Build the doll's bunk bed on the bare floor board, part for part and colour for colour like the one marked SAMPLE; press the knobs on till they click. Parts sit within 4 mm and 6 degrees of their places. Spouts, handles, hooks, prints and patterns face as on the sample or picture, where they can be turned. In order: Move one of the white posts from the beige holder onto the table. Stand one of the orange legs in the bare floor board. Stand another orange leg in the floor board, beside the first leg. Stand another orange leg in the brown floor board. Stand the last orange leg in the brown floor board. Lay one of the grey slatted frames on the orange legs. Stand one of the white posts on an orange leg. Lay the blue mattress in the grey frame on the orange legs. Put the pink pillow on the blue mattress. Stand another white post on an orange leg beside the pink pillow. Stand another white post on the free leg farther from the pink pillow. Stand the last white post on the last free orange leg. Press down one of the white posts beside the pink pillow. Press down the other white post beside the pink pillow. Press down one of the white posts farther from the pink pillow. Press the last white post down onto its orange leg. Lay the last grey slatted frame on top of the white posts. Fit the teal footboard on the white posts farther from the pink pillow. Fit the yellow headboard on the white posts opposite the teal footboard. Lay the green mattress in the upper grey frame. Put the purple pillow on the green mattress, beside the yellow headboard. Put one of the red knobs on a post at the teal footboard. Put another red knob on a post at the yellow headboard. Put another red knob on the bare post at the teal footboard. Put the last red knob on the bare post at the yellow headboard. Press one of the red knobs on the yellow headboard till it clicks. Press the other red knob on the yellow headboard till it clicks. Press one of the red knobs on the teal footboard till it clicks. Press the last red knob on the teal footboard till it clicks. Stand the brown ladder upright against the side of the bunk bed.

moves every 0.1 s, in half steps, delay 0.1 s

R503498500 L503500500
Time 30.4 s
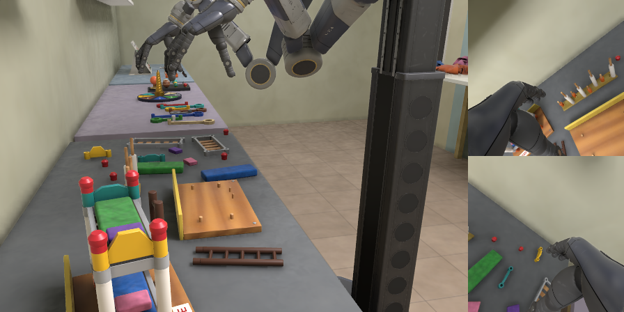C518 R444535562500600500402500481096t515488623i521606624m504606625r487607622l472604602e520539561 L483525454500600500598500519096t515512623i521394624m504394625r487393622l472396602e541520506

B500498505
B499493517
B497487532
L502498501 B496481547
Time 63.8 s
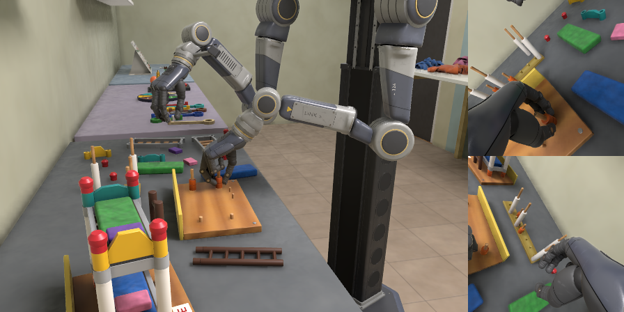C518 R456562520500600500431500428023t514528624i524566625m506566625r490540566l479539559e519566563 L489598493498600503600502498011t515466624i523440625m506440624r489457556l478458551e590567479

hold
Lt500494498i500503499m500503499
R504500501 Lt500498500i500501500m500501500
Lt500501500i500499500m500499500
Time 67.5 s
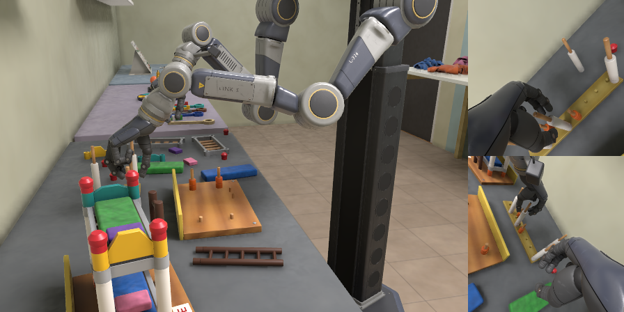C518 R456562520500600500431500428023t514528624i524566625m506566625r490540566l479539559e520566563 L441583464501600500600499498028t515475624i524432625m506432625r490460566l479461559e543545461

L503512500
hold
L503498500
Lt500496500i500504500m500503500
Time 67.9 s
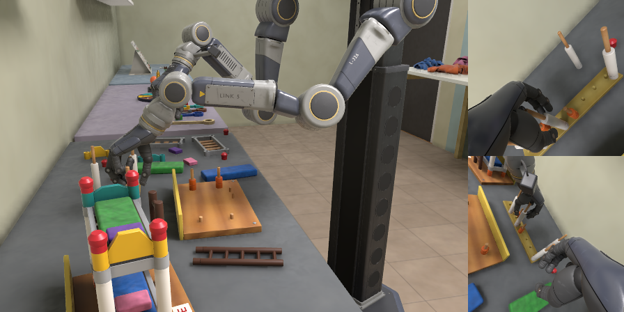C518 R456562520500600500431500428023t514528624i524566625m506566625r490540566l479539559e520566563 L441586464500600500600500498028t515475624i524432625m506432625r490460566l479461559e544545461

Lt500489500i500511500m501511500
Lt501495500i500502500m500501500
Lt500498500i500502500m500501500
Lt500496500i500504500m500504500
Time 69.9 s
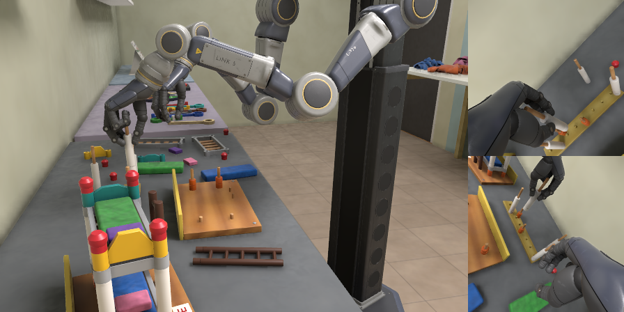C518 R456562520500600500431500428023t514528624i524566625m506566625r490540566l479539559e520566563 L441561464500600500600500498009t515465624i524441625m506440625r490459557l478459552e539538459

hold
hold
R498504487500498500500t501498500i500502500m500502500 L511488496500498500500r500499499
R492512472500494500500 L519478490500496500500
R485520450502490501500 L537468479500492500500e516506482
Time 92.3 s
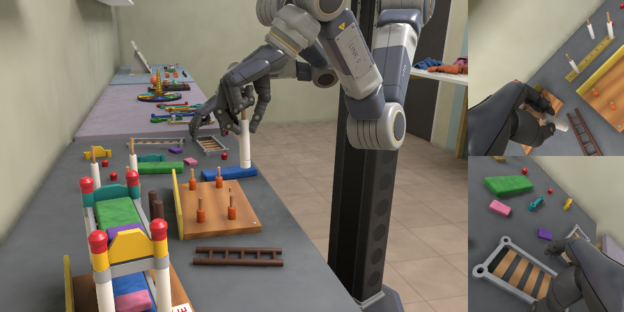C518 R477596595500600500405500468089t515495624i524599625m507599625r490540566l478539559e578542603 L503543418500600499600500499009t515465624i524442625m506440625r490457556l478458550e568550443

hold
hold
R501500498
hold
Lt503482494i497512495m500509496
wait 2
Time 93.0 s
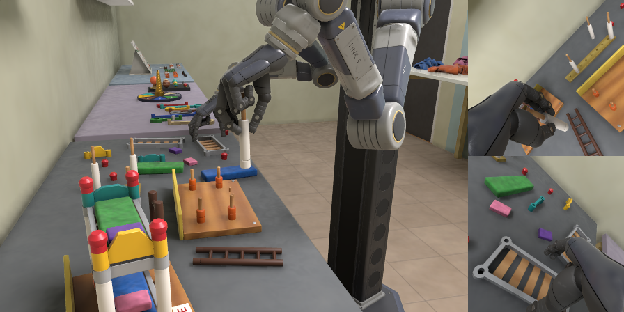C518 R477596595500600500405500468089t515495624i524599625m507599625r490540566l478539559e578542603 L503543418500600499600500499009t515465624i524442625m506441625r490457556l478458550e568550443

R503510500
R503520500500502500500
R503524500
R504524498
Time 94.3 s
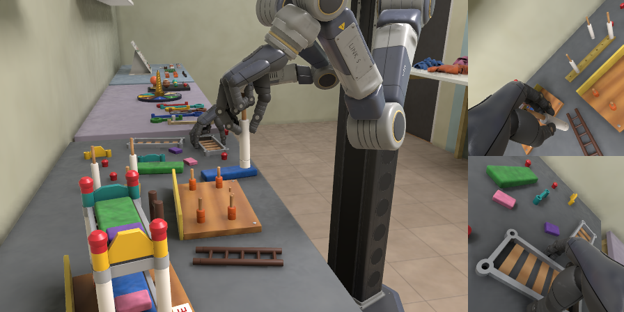C518 R477603594500600500405500469081t515499624i524595626m507595625r490540566l478539559e578543601 L503543418500600499600500499009t515465624i524442625m506441625r490457556l478458550e568550443

Rt500505500i500496500m500495500
Rt500505500i500495500m500495500
Rt500501500i500495500m500495500
Rt500504500i500499500m500498500
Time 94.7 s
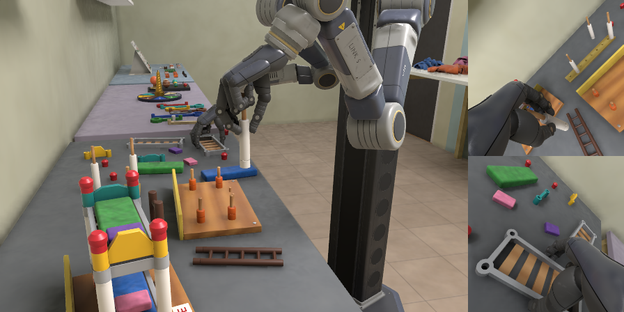C518 R477603594500600500405500469074t515502624i524591625m507591625r490540566l478539559e578543601 L503543418500600499600500499009t515465624i524442625m506441625r490457556l478458550e568550443

Rt501513500i500496500m500495499r500500498l501500499
Rt501522499i499493500m499493499r500500497l501500497
R502496501t501522499i499491500m499491499
R500482500t501523499i499488500m500488499r500500497
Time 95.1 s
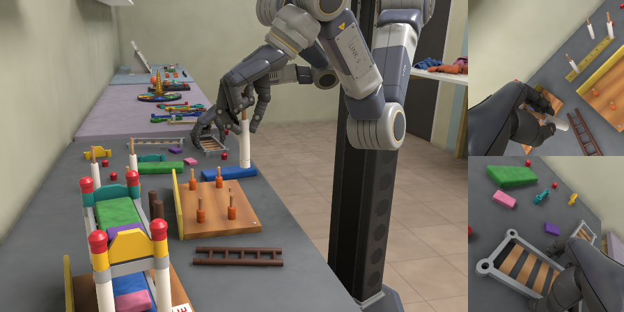C518 R477603594500600500405500469071t515504624i524591625m506591625r490540563l479539557e578543601 L503543418500600499600500499009t515465624i524442625m506441625r490457556l478458550e568550443

R501466496r500500497l501501498
R504460477500502500500l501501498
R505462454r500501497l500501498
R506468426500502500500
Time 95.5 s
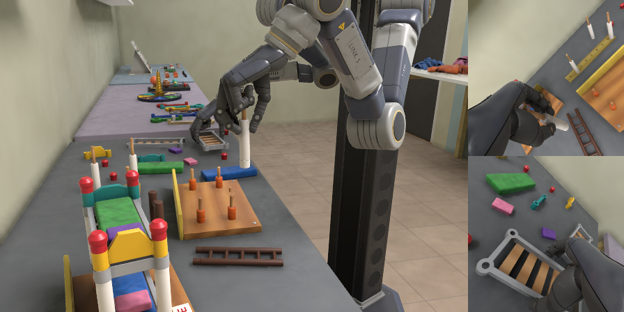C518 R477597591500600500405500470071t515504624i524590625m507590625r490540561l479540555e579543600 L503543418500600499600500499009t515465624i524442625m506441625r490457556l478458550e568550443

R506476405t500522499r500501497l500500498
R505480396500504500500
R507480397r500501498l500501498
R507478397498502499500
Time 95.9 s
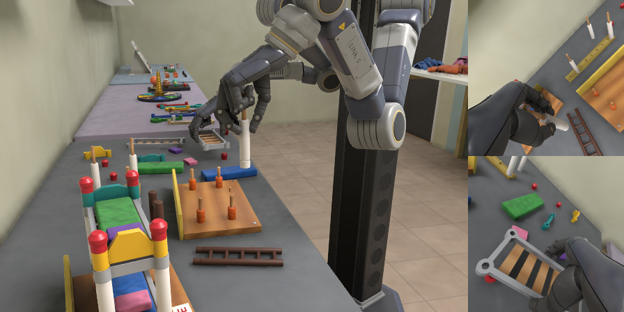C518 R479592570500600501404500472071t515504624i524590625m507590625r490541558l479540553e579547593 L503543418500600499600500499009t515465624i524442625m506441625r490457556l478458550e568550443

R505480396498502499500
R505480396500504500500t501523499r500501499l500501499
R507478397
R507478397499502502500
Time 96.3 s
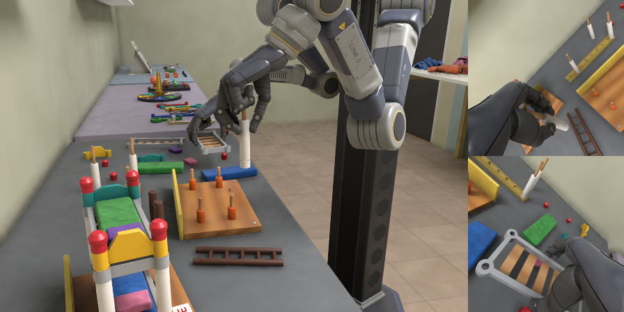C518 R480587547500600501403500474071t514504624i524590625m507590625r490542557l478542551e571554589 L503543418500600499600500499009t515465624i524442625m506441625r490457556l478458550e568550443

R507480397497504500500
R507480395
R507480395500502500500
R507480397500502500500
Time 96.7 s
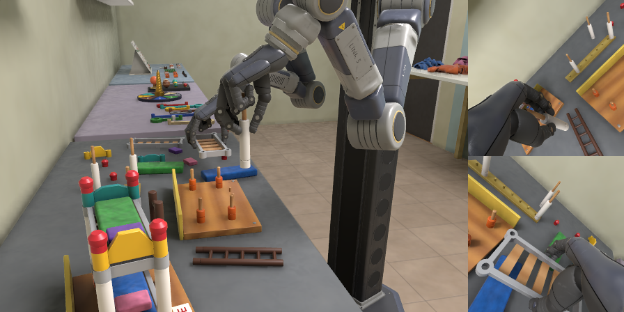C518 R481583524500600500403500476071t514504624i524590625m507590625r490542556l478542551e552563583 L503543418500600499600500499009t515465624i524442625m506441625r490457556l478458550e568550443

R507480397500502500500
R508480396498504499500
R508480396
R505480396498502499500
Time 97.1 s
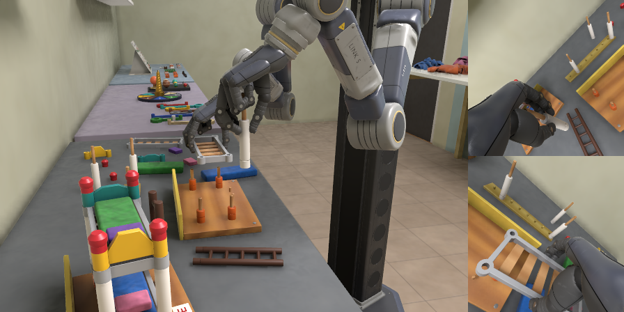C518 R482579501500600500402500479071t514504624i524590625m507590625r490542556l478542551e527567569 L503543418500600499600500499009t515465624i524442625m506441625r490457556l478458550e569550443

R505478396500502500500 Li497511496m500508496
R506480399500504500500
R507486406
R506506426
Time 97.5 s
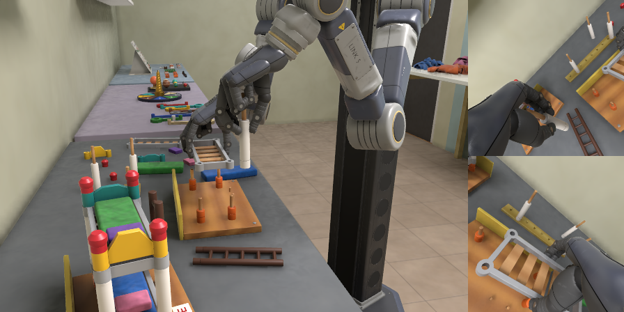C518 R483575482500600501402500481071t514504624i524590625m507590625r490542556l478542551e513563554 L503543418500600499600500499010t515465624i524442625m507441625r490457556l478458550e569550443

R504528450
R501538474497502500500
R501536493
R500526503
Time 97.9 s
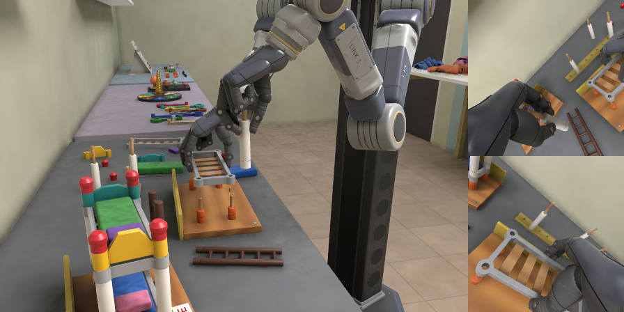C518 R484581469500600501402500482071t514504624i524590625m507590625r490542556l478542551e510560547 L503543418500600500600500499010t515465624i523442625m507440625r490457556l478458550e569550443

R500512503
hold
Rt502523499m499488499r500501499
hold
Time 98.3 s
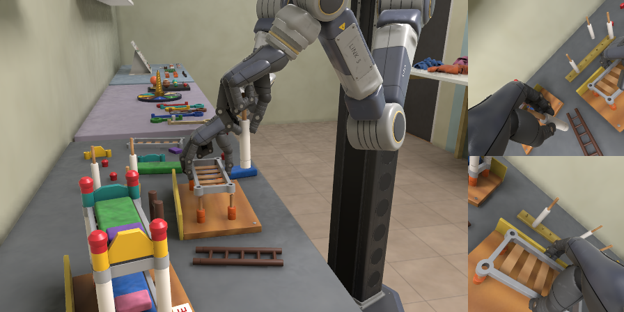C518 R484583469500600500402500482071t514504624i524590625m507590625r490542556l478542551e511561547 L503543418500600500600500499010t515465624i523442625m507440625r490457556l478458550e569550443

hold
hold
hold
R500498506
hold
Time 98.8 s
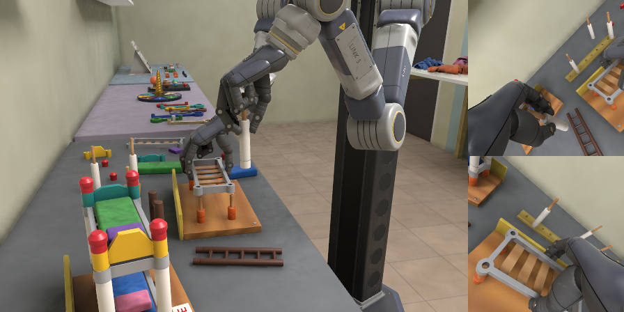C518 R484583469500600500402500482071t515504624i523590625m506590625r490543555l478542551e511561548 L503543418500600500600500499010t515465624i523442625m507440625r490457556l478458550e569550443

hold
hold
R502502501501498498500
R504504501503496497500
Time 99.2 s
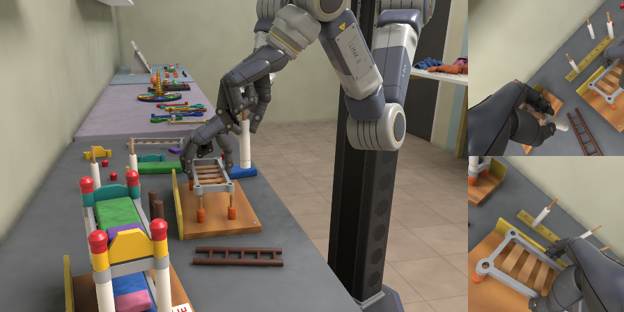C518 R484584469500600500402500482071t515504624i523590625m506590625r490543555l478542551e511561548 L503543418500600500600500499010t515465624i523442625m507440625r490457556l478458550e569550443

R503506503
R502510501
R502514501 Lt501481493i498511496
R502516501
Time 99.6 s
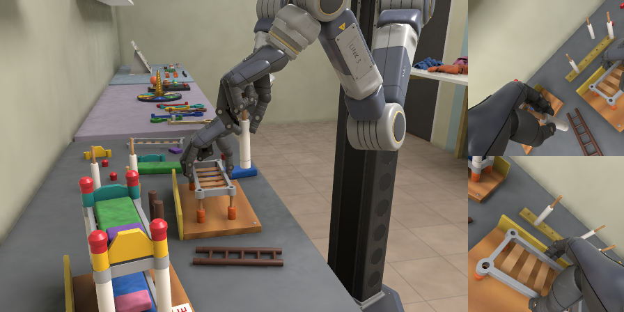C518 R484586469501600501402501481071t515504624i523590625m506590625r490543555l478542551e511561548 L503543418500600500600500499010t515465624i523442625m507440625r490457556l478458550e569550443

hold
R500502503t500523499
hold
hold
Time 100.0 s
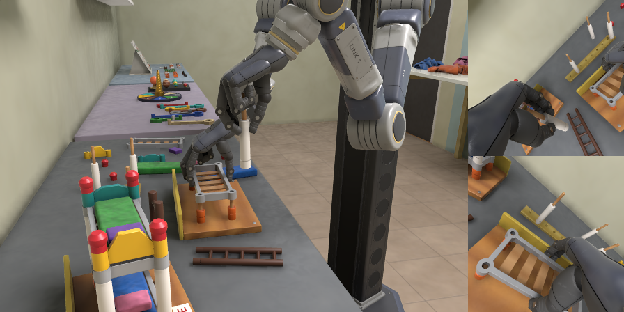C518 R484587469501600501402501481071t515504624i523590625m506590625r490543555l478542551e512561549 L503543418500600500600500499009t515465624i524442625m507440625r490457556l478458550e569550443

hold
R500510503
R500522503
R502526501
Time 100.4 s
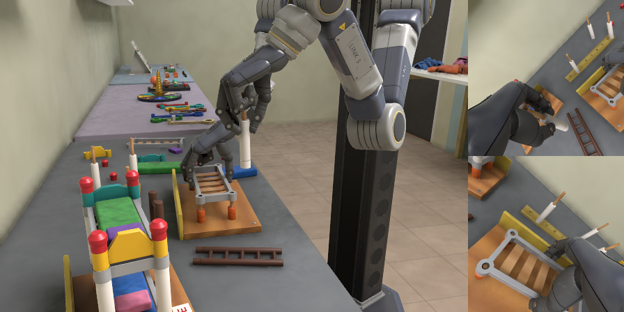C518 R484590469501600501402501481071t515504624i523590625m506590625r490543555l478542551e512562549 L503543418500600500600500499009t515465624i524442625m507440625r490457556l478458550e569550443

R502520501
R502512501
Rt500517499i500491500m500491499
Rt500506500i500497500m500497500
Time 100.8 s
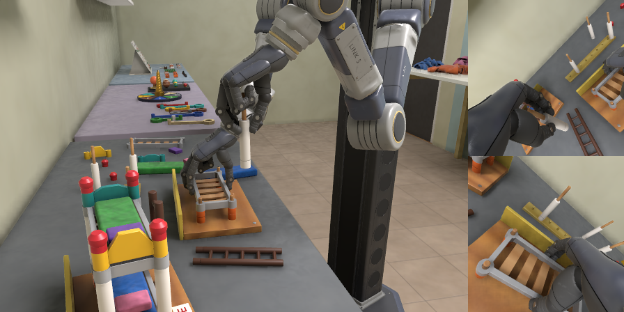C518 R484593469501600501402501481071t514504624i523590625m506590625r490543555l478542551e513562550 L503543418500600500600500499009t515465624i524442625m507440625r490457556l478458550e569550443

Rt500499500i500501500m500501500
Rt500498500i500503500m500502500
R502500504t500497500i500504500m500504500
Rt500496500i500504500m500504500
Rt500495500i500505500m500506500r500498504l501498503 Lt503482493
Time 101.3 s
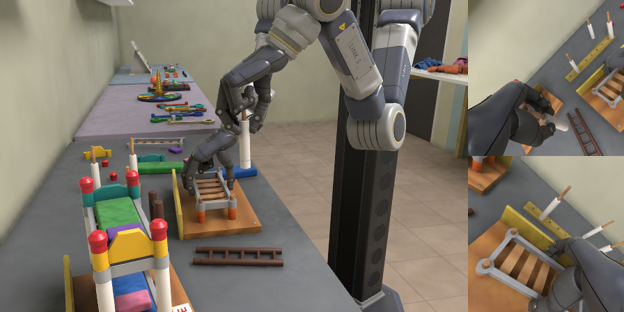C518 R485593469501600501402501481077t514501624i524593625m506593625r490543555l478542551e513562550 L503543418500600500600500499009t515465624i524442625m507440625r490457556l478458550e569550443

Rm500504500l500499503
Rr500498507l500499504
Rt501499500l500499502
Rl501498504
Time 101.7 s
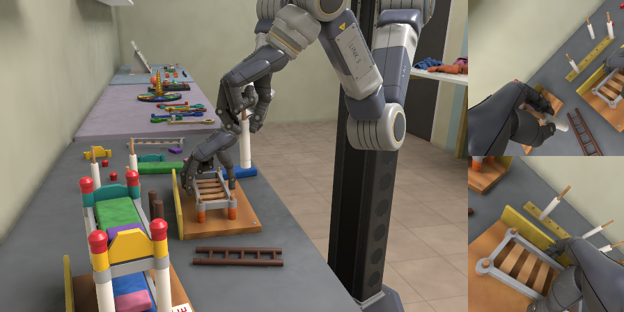C518 R485593469501600501402501481086t514496624i524597625m506598625r490541561l478541554e513562550 L503543418500600500600500499009t515465624i524442625m507440625r490457556l478458550e569550443

Rr500500502
Rr500500502l501499503
Rr500500502
R502496501r500500502l500500502
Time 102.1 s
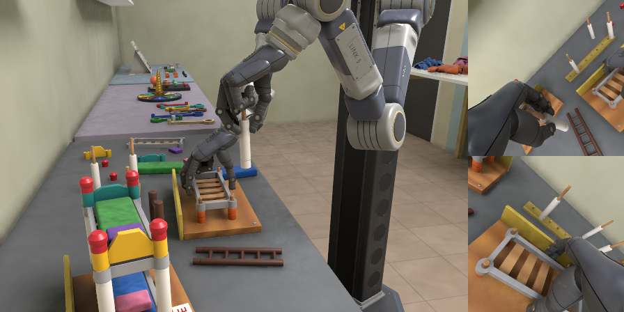C518 R484593469501600501402501481087t515496624i524598625m506598625r490541565l479539558e513562550 L503543418500600500600500499009t515465624i524442625m507440625r490457556l478458550e569550443

R502484501
R499466502
R492442509500496500500
R484426518500492500500 L500500506
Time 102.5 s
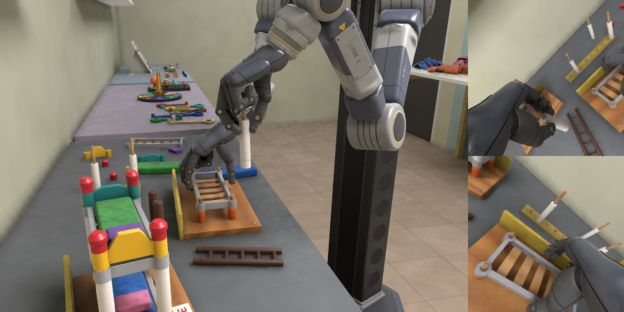C518 R484588469501600501402501480087t515496624i524598625m506598625r490541566l479539560e512562549 L503543418500600500600500499009t515465624i524442625m507440625r490457556l478458550e569550443

R467424532500488500500 L494502519
R451432545500482500500 L485508535
R440440554500476500500 L476514558
R436446558500474500500 L467522580500502503500
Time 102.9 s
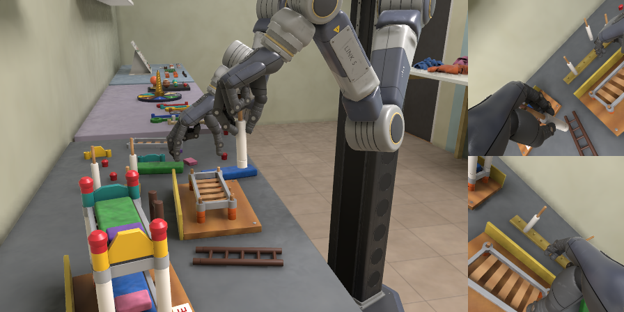C518 R474571478501600501406501467087t515496624i524598625m506598625r490541566l479539560e509561552 L500545425500600500600500499009t515465624i524442625m507440625r490457556l478458550e568552446

R435448560499474502500 L464524593
R435448560499474502500 L463526595
R435448560500474500500 L463526595e499516531
R435448560500474500500 L463528595500500503500
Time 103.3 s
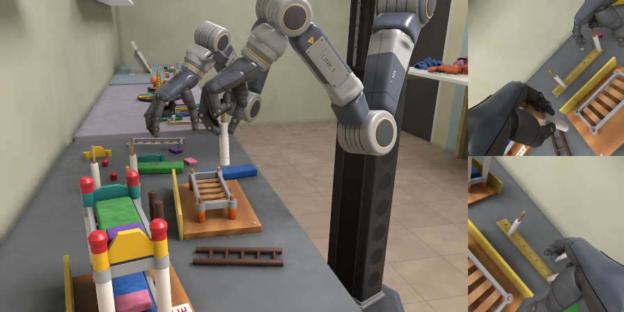C518 R459559491501600500414501449087t515496624i524598625m506598625r490541566l479539560e504561557 L492551445499600500600501498009t515465624i524442625m507440625r490457556l478458550e568557454

R436448558500474500500 L463528595
R437448557500474500500 L462526596
R443452554500476500500e449474516 L462526596
R452458546499480502500e454476516 L463526595500500503500
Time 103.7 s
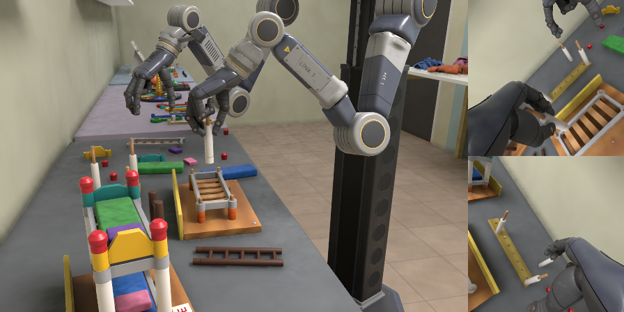C518 R446549503501600500425501433087t515496624i524598625m506598625r490541566l479539560e494556559 L483557466498600500600502498009t515465624i524442625m507440625r490457556l478458550e566559461

R466470534502486501500 L464528593
R479480521502490501500 L464526590
R492490509 L469522579
L476520564500500503500
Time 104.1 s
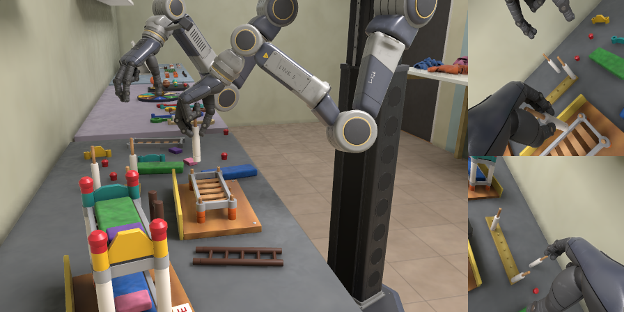C518 R440544508500600501431500428087t515496624i524598625m506598625r490541566l479539560e489553561 L475563485498600500600502498009t515465624i524442625m507440625r490457556l478458550e562558466

R503500500 L486520538
L496522517502502501500
L502516504
L503508500502500501500
